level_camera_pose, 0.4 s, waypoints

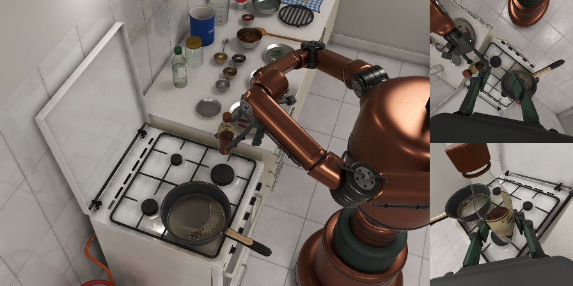R 43 1415 1159, -71 56 -43, -52 0 85, 58. L 138 1191 1008, -8 98 19, -2 19 -98, 56. Camera 1529, 0 78 63, 100 0 0
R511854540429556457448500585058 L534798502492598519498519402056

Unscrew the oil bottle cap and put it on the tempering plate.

R526854520439556444433500574055 L533803511498600505471504404056
